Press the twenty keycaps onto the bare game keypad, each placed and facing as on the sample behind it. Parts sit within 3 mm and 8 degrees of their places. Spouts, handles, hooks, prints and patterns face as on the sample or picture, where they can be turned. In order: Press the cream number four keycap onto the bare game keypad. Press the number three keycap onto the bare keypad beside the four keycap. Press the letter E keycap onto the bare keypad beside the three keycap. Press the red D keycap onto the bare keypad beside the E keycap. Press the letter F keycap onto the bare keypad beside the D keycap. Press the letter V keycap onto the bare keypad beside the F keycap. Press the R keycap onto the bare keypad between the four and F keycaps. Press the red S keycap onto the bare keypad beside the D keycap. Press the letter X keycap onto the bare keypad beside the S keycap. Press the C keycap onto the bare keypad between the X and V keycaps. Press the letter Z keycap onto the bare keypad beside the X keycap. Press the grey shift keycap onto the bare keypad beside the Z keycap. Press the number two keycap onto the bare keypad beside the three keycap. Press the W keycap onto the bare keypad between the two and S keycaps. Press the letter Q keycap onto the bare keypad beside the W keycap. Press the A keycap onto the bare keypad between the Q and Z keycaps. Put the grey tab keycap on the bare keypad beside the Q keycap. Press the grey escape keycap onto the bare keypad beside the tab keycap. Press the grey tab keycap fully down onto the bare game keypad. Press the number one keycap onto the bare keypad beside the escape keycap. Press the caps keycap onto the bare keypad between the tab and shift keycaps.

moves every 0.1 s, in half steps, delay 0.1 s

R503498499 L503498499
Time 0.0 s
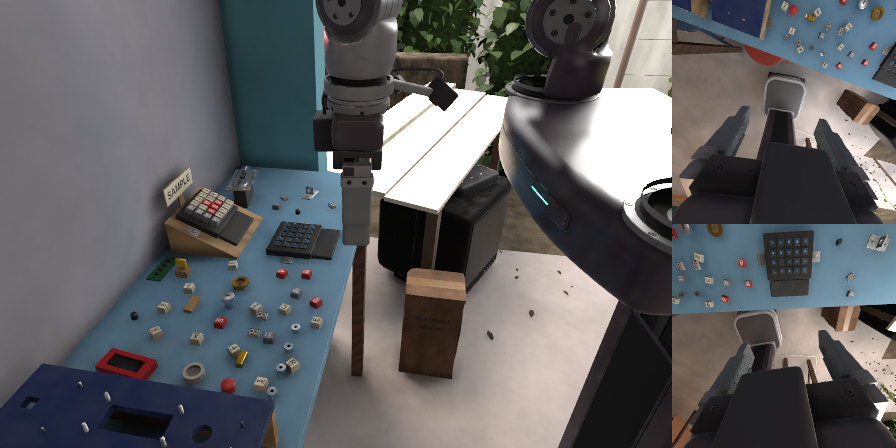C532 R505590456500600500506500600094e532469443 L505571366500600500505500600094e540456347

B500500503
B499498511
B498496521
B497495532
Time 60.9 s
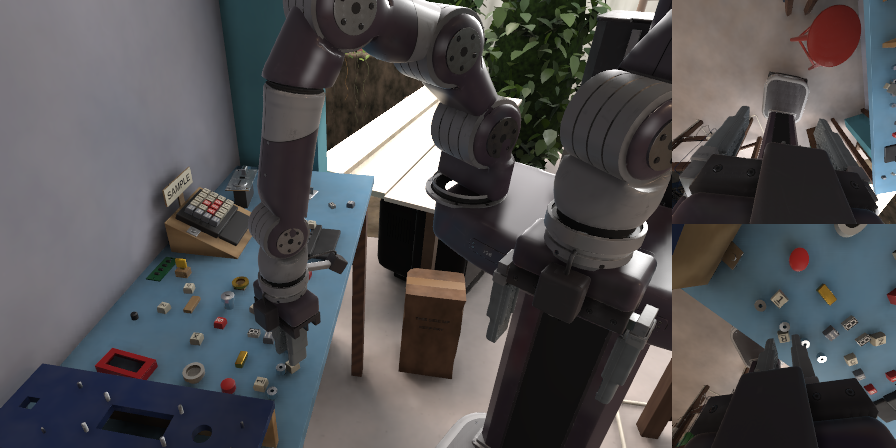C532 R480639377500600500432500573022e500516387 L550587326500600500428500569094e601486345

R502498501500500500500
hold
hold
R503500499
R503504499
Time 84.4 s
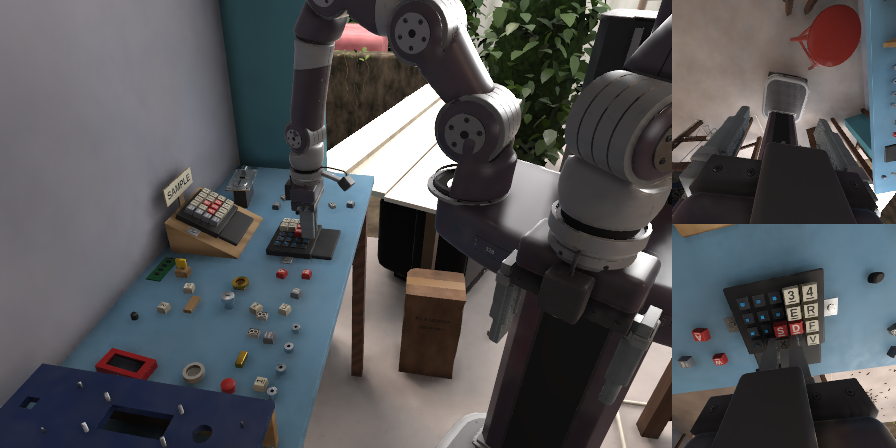C532 R485640465499600500519500598016e501516453 L550587326500600500428500569094e600486345

R502502501
R501498503
R501496503
hold
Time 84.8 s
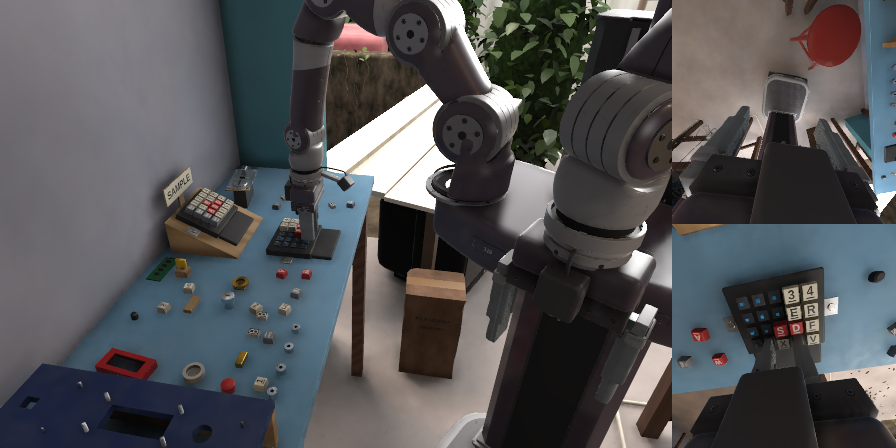C532 R485640466500600500520500598028e502516453 L549587326500600500428500569094e601486345

R501492496
R501478490499496502500
R498464480499490502500
R494468456500472500500
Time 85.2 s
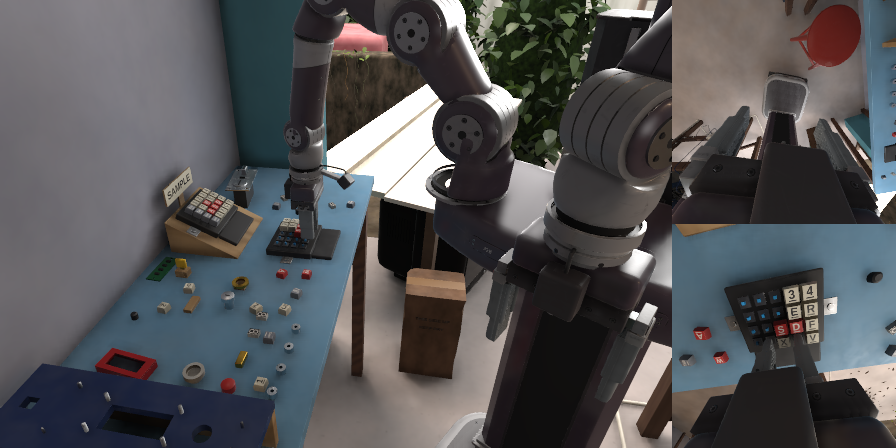C532 R485638465500600500518500598028e502514452 L550587326500600500428500569094e601486345

R489478427500452500500
R486490400500434500500
R481496382500422500500
R480498373498416499500
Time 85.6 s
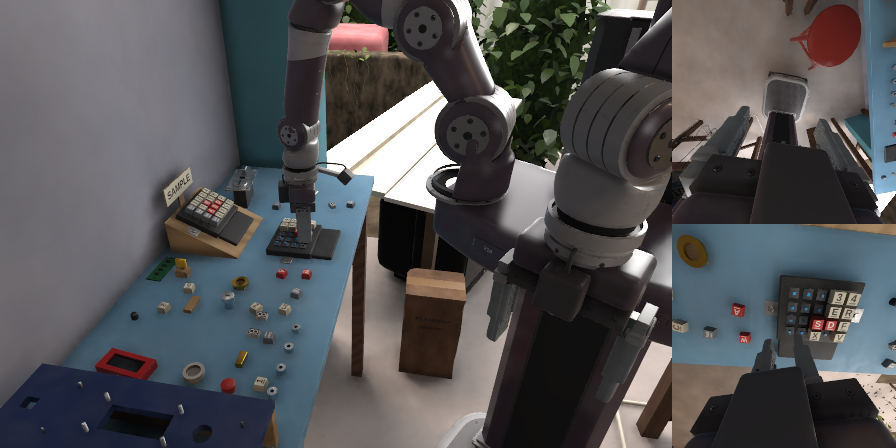C532 R482634451500600501486499599028e501509441 L550587326500600500428500569094e601486345

R481500371498416499500
R483500378498420499500
R484500387497426501500
R487512413497444501500
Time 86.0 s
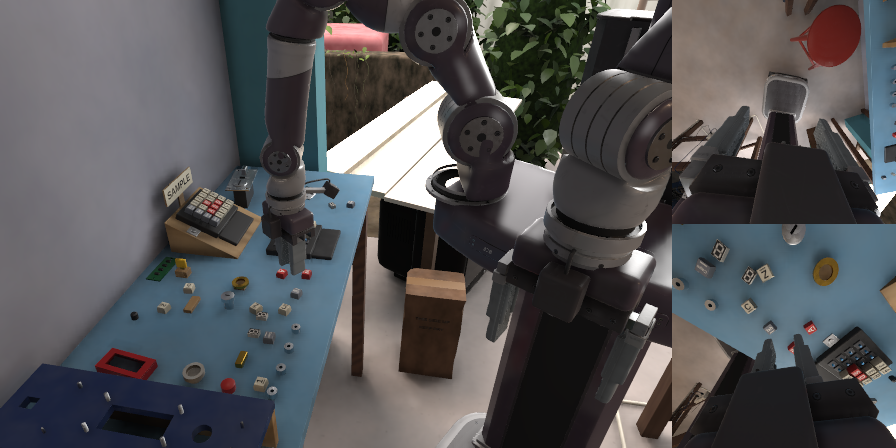C532 R477634424500600501431499573028e497509421 L549587326500600500428500569094e601486345

R493524440498462499500
R496528469498480499500
R498524489497492501500
R501512498
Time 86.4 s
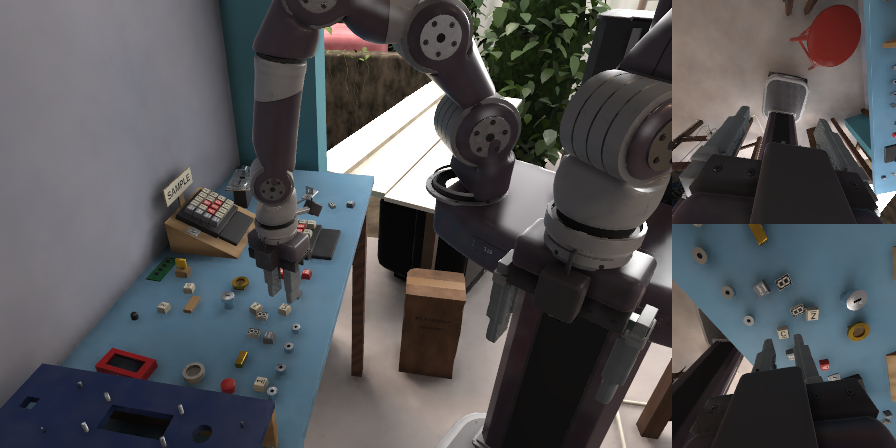C532 R475638410501600501413500549028e494513411 L549587326500600500428500569094e601486345

hold
R503498499
hold
hold
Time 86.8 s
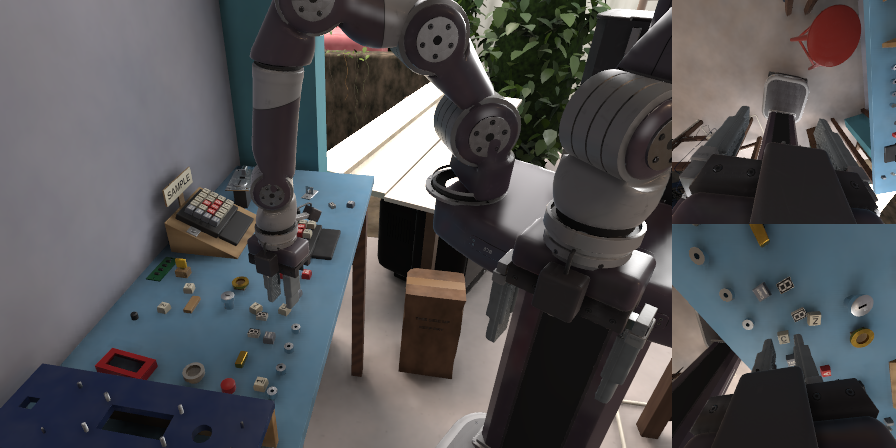C532 R475640410500600500412500548028e493515411 L549587326500600500428500569094e601486345

hold
R502516501
R504532501
R504528501
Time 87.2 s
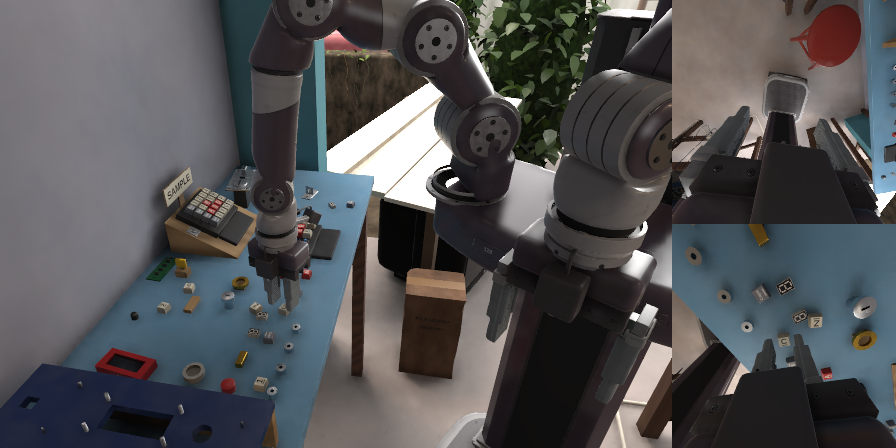C532 R474642410500600500412500548028e492516411 L550587326500600500428500569094e601486345

R502512501500500500484
hold
hold
hold
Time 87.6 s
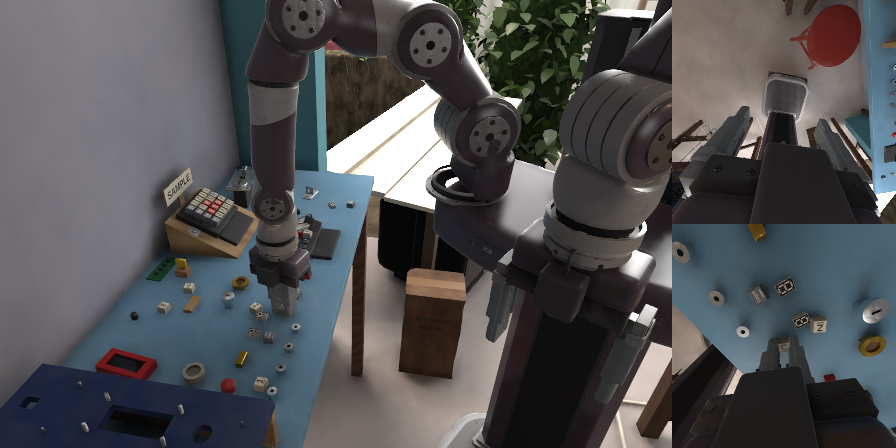C532 R475645410500600500412500548016e490520411 L549587326500600500428500569094e601486345

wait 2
R504480508500504500500
R507460523500514500500
R511444554500532500500
R517442586500552500500
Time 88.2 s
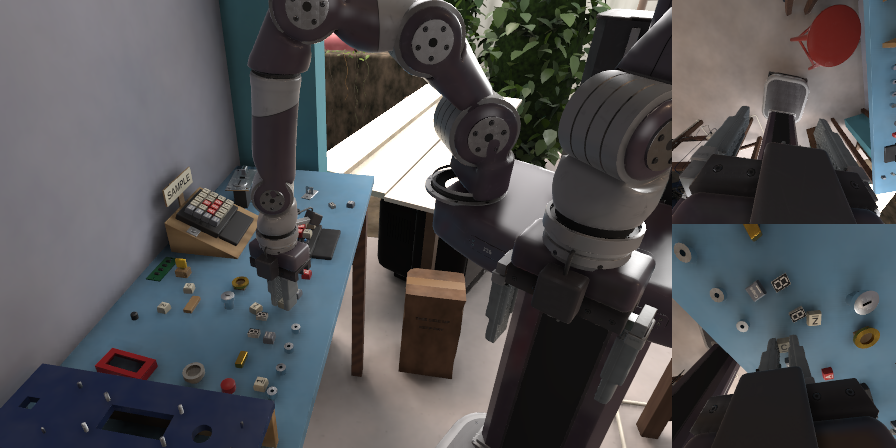C532 R475641412500600500414500552016e492516413 L549587326500600500428500569094e601486345

R519462610500566500500
R521486623503574499500
R522498628503578499500
R521500630503578499500
